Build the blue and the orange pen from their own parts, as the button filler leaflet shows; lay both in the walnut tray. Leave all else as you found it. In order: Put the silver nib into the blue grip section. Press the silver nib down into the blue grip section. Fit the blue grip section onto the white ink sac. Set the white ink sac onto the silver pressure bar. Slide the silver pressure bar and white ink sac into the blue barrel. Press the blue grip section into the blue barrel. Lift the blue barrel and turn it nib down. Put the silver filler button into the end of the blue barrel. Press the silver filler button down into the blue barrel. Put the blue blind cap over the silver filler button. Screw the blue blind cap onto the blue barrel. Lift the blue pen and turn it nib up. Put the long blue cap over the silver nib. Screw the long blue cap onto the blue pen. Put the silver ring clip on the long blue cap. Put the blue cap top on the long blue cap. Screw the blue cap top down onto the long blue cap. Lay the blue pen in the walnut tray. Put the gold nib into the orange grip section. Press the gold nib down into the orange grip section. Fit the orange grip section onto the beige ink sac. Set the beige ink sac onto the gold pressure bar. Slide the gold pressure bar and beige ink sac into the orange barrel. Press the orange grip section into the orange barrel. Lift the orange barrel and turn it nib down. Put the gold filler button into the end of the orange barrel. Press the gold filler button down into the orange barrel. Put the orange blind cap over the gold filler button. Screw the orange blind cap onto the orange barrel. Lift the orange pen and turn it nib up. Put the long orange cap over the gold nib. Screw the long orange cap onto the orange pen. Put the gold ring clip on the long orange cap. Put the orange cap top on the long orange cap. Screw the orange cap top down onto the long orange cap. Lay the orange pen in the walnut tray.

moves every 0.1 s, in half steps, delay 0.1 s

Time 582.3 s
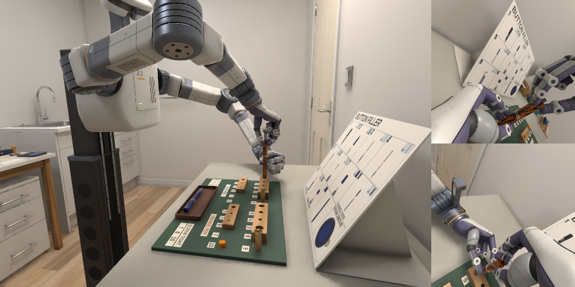C512 R540544458497600502598502522009t514534624i524559625m506557625r490543556l478542551e481471379 L541563460442499418419492558009t515466624i523444626m505442625r490457556l478459551e511510560

R502498502498604502500e537498578
R502500500496606501500
R500500500496606501500i499494498
R498500500495606503500e529510593
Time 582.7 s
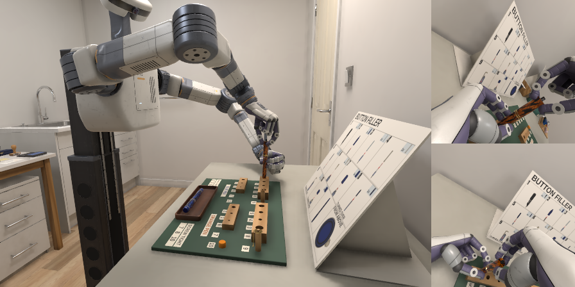C512 R540543459498600502581503442009t515534624i524559625m506557625r490543556l478542551e490472398 L541563460442499418419492558009t515466624i523443626m505442625r490457556l478459551e511510560

R498500502497590504500t501506498i499497499m500497499e521502582
R498498502498552502500t500501500i500499500m500499500
Rt500498500i500502500m500502500
Rt500496500i500504500m500504500 Lt503476491
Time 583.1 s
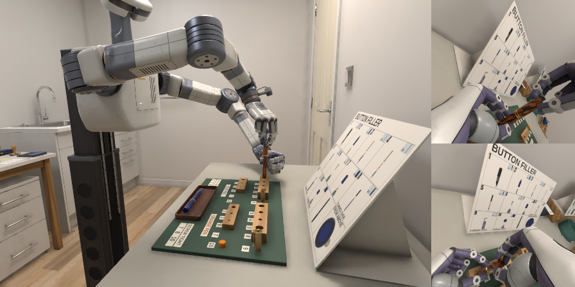C512 R540543459498600502551502414011t515533625i524559625m507557625r490543556l478542551e492472408 L541563460442499418419492558009t515466624i523443626m505442625r490457556l478459551e511510560

R500500498t500496500i500505500m500505500
hold
Ri500501500m500504500r500499502l500499501
Rr500498506l501498505
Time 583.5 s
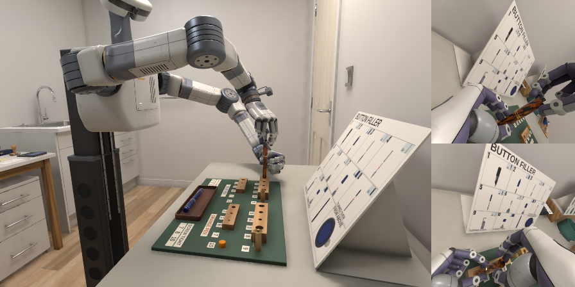C512 R540543459498600502551502414019t515529625i524564625m507562625r490543556l478542551e492473408 L541563460442499418419492558009t514466624i523443626m505442625r490457556l478459551e511510560

R500500500500484500500i499500500r500499505l500499504
R500500500502444500500i500501500r500499503l500499503
R500500498502408498500r500500502l500500502e478478426
R498500498502392498500r500500502
